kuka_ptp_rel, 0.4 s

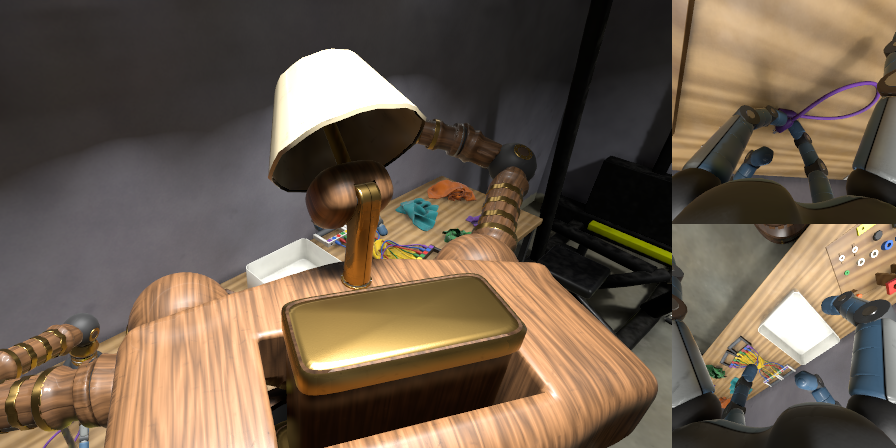R joints 47 107 -70 113 113 -100 43, 570 -152 527, 0 0 -100, 88 47 0, 163, tips 0 -148 155, 79 1 179, 0 35 132, -80 0 179. L joints 84 82 -118 108 64 -71 36, 506 568 32, -1 15 -99, -100 -6 0, 163, tips 0 149 155, 6 -1 173, 0 -34 132, -22 0 182. Torso joints 400. Base. Camera -423 188 1170, 80 -26 -54, -28 -96 5

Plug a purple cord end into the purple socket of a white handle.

R: GRIP(162.7)
L: PTP_REL {A1 0.04, A2 0.04, A3 0.04, A4 0.07, A5 0.04, A6 -0.04, A7 -0.01}
L: SET_index({index_x -1.1, index_y -0.1, index_z -1.0})
